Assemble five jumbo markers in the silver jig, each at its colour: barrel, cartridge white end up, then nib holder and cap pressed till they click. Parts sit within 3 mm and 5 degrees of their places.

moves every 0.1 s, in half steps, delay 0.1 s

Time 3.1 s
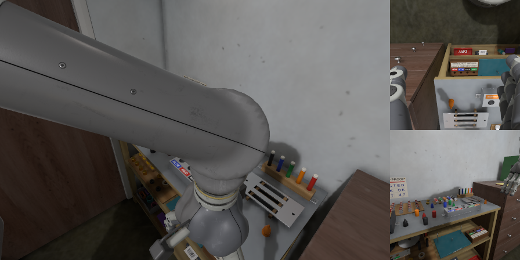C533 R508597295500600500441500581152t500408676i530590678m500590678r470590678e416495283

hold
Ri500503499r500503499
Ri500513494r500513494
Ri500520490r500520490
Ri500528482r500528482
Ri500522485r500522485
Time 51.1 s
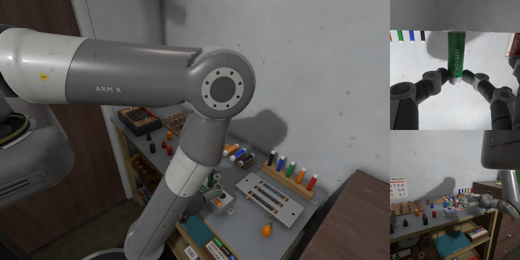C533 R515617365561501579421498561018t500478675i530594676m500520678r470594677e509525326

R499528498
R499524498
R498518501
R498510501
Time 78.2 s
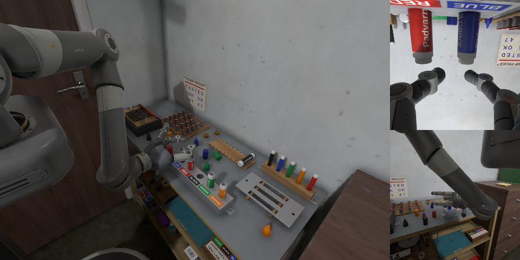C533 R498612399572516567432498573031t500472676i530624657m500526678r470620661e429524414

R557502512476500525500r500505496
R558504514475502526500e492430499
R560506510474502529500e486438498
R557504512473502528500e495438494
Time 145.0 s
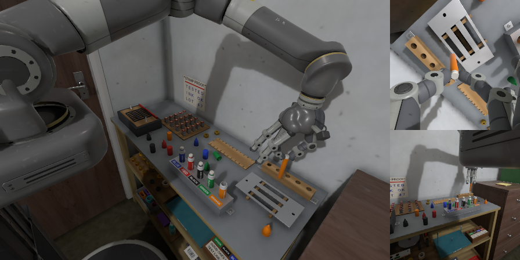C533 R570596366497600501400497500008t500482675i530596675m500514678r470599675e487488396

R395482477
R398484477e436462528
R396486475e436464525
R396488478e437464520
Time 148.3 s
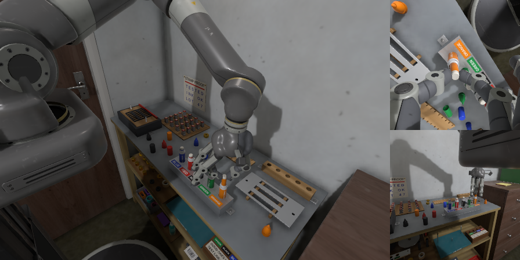C533 R526611356495600500400495500007t500484674i530595676m500514677r470594676e468483408

R499534498
R499526498
R498520501
R498520501
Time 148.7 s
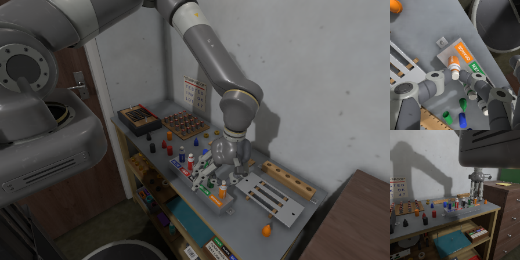C533 R526616356496600500400496500007t500484674i530595676m500514677r470594676e470487408

R497522500
hold
hold
R498512501t500515493m500474488
R497504502t500501500m500499500
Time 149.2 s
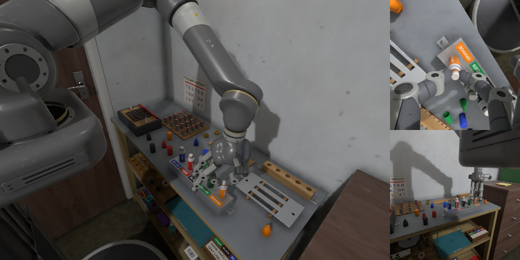C533 R526616356496600500400496500007t500484674i530595676m500514677r470594676e470486408

R497504500t500499500m500501500
Rt500498500m500502500
Rt500497500m500502500
R500504500t500494500i500509496m500505500r500509496
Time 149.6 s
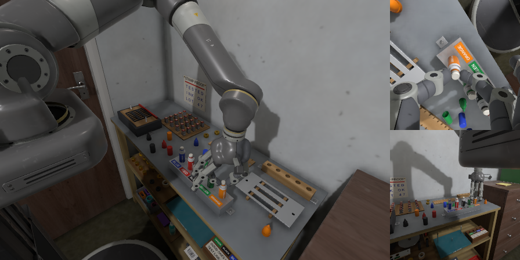C533 R525616356496600500400496500012t500482674i530595676m500517678r470594676e470486408

Rt500493501i500516492m500506500r500519490
Rt500493501i500521488m500506500r500520489
Rt500496501i500519488m500503500r500516489
R500498500t500499501i500514489r500512491
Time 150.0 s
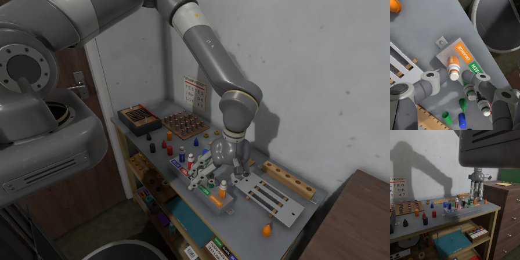C533 R525617356496600500400496500025t500475675i530612667m500523678r470613667e470486408

R503486500500500503500t500501500i500509493m500499500r500509492e497496500
R503472500501500504500r500507494e496490498
R502472499501500504500t500501500i500503497
R502480499
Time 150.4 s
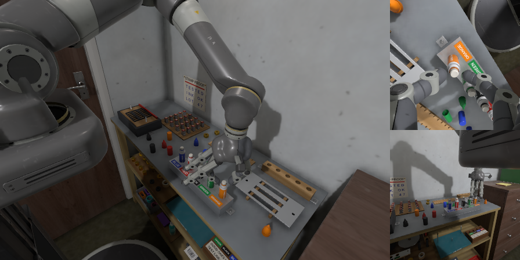C533 R526613356494600500400494500025t500475676i530624658m500523678r470621660e469485408

R502490499
Ri500505496r500505496
R500500500i500505496
hold
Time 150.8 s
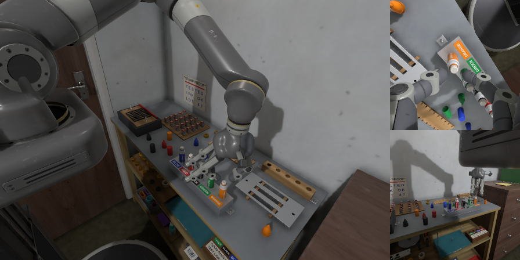C533 R526610356493600500400493500024t500475676i530620661m500522678r470621660e469484407

Rt500511500i500504496m500491501r500503497
Rt500514499m500488499
Rm500487498r500501499
Rm500490497
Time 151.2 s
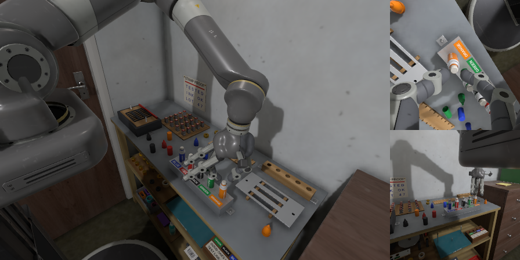C533 R526610356493600500400493500007t500484675i530626656m500514678r470626655e469484407

hold
Rm500496499
hold
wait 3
R500514500
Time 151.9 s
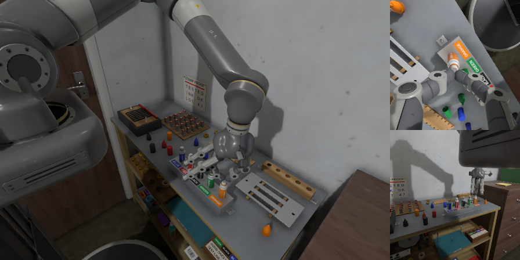C533 R526611356493600500400493500000t500488675i530626655m500508676r470626655e469484407

R502528499
R502526499
R500524500t500502500m500495498
R500528500t500502501m500492498
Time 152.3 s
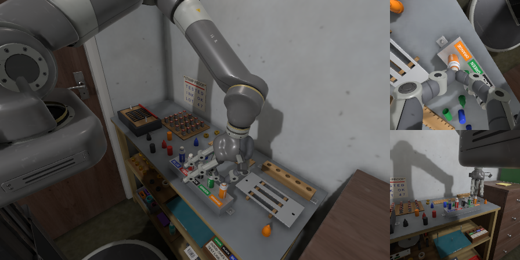C533 R526613356493600500400493500000t500489674i530626655m500510675r470626655e471485407

R500532500t500503501m500489498
Rt500503502m500490499
Rm500491500
Rt500502503m500491501
hold
R496530501
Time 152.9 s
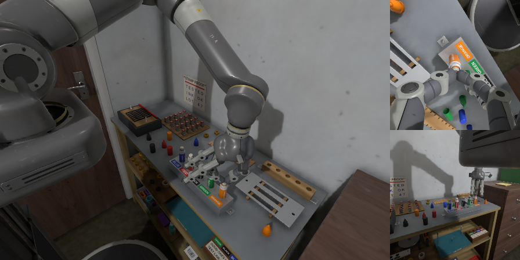C533 R527613356493600501400493500000t500491676i530626655m500511677r470626655e471485407

R496512501
R494492505
R480486520t500499497m500495496
R466486538t500500495m500498497
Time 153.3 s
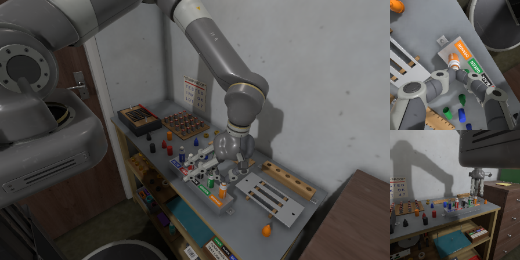C533 R526611357493600500400493500000t500489678i530626655m500508679r470626655e468483407

R459494548t500501496e447488522
R462506546t500501498m500498498
R479518528t500501500
R494526509
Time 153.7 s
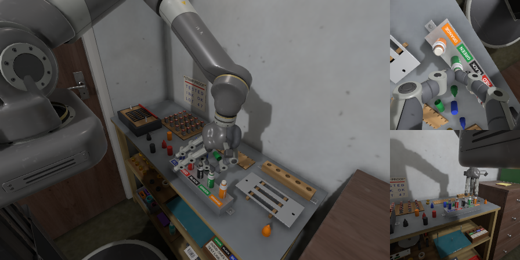C533 R517611367493600500400493500000t500488675i530626655m500508676r470626655e458481411

R502526499
R500524500t500502500m500495499
R500528500t500502501m500492499
R499530498m500489499
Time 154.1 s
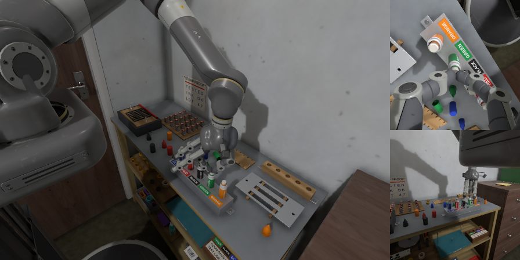C533 R517613367493600500400493500000t500489674i530626655m500510675r470626655e459482411

Rt500502502m500490499
Rt500501503m500490500
R500532500
hold
R497530500
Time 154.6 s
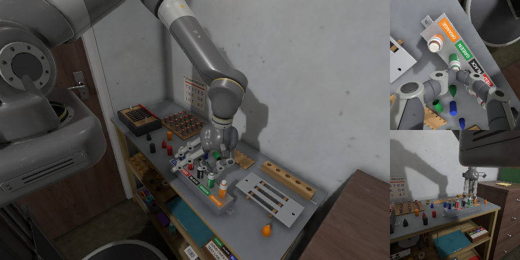C533 R518613367493600500400493500000t500490676i530626655m500511677r470626655e460482411

R497512500
R494492502
R482484519t500500497m500495496
R466484538t500501496m500497497e451484512
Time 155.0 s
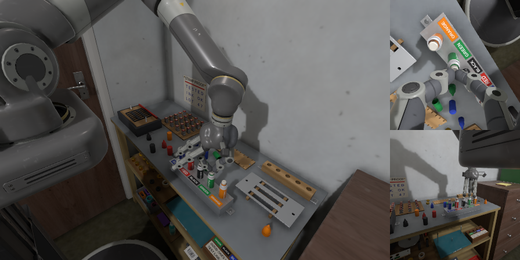C533 R516611369493600500400493500000t500488678i530626655m500508678r470626655e456480411

R459494546t500501497m500498497
R462508543
R479520528m500498499
R494526509t500502500
